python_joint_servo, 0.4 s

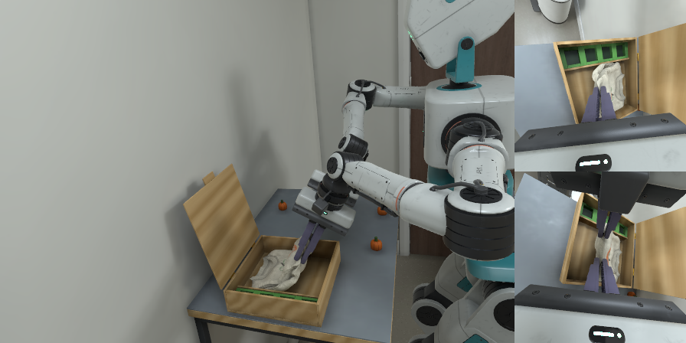R joints 101 -14 -105 89 -115 49 17, 409 274 100, 37 52 -77, 89 5 46, 6. L joints 97 91 -97 137 -111 72 142, 405 357 97, 45 2 -89, 89 5 46, 5. Torso joints 305. Base. Camera 120 1075 609, 43 -83 -34, -90 -41 -14
right.servo_j([1.768, -0.243, -1.827, 1.549, -2.005, 0.854, 0.303])
right.gripper.move(0.006)
left.servo_j([1.691, 1.592, -1.696, 2.388, -1.943, 1.264, 2.479])
left.gripper.move(0.005)
torso.move(0.305)
base.move(0.000, 0.000, 0.000)

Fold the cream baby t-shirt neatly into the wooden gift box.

right.servo_j([1.736, -0.238, -1.807, 1.529, -1.904, 0.851, 0.246])
right.gripper.move(0.007)
left.servo_j([1.682, 1.575, -1.689, 2.361, -1.860, 1.319, 2.448])
left.gripper.move(0.000)
